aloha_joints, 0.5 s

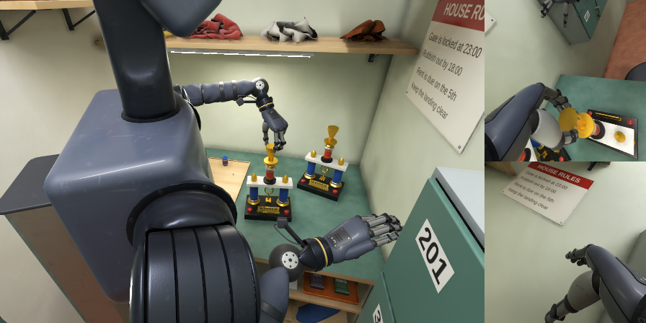R joints -11 12 -38 128 -70 -45 63, 468 -83 1138, 84 -2 -54, 54 -2 84, 96, tips 15 -12 123, 21 106 124, 4 106 125, -13 107 122, -28 104 102. L joints 4 77 -3 100 110 -76 -63, 423 404 1124, 0 0 -100, -32 95 0, 37, tips 17 -20 125, 24 -72 126, 7 -72 125, -10 -43 56, -22 -42 51. Torso joints 878. Base. Camera 78 -360 1602, 24 80 -55, 96 -29 -1
[0.073, 1.336, -0.047, 1.749, 1.918, -1.327, -1.108, 0.39, 0.017, -0.020, 0.125, 0.024, -0.072, 0.126, 0.007, -0.072, 0.125, -0.010, -0.043, 0.056, -0.022, -0.042, 0.051, -0.190, 0.215, -0.665, 2.239, -1.226, -0.779, 1.098, 1.00, 0.015, -0.012, 0.123, 0.021, 0.106, 0.124, 0.004, 0.106, 0.125, -0.013, 0.107, 0.122, -0.028, 0.104, 0.102, 0.878, 0.000, 0.000, 0.000]

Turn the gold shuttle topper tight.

[0.299, 1.244, -0.185, 1.663, 1.893, -1.551, -1.292, 0.23, 0.010, -0.033, 0.122, 0.023, -0.063, 0.124, 0.007, -0.067, 0.124, -0.010, -0.043, 0.056, -0.021, -0.041, 0.052, -0.191, 0.216, -0.666, 2.240, -1.227, -0.779, 1.099, 1.00, 0.015, -0.012, 0.123, 0.021, 0.106, 0.124, 0.004, 0.106, 0.125, -0.013, 0.107, 0.122, -0.028, 0.104, 0.102, 0.878, 0.000, 0.000, 0.000]
